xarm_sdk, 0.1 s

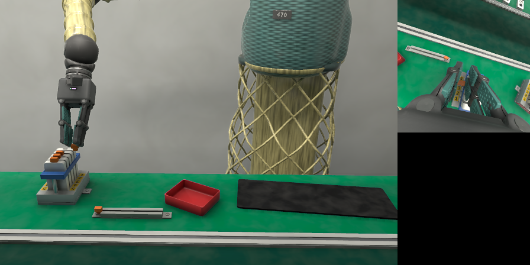R 794 -379 917, 54 21 -82, 37 -93 1, 17. Base. Camera 1420 215 1257, -86 -36 -37, -38 92 0
arm.set_servo_cartesian([794.5, -379.1, 916.9, 179.4, -35.1, 22.2])
arm.set_gripper_position(127)
base.move(0.0, 0.0, 0.0)

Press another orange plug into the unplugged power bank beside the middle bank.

arm.set_servo_cartesian([794.8, -411.2, 917.3, 179.2, -35.0, 22.2])
arm.set_gripper_position(67)
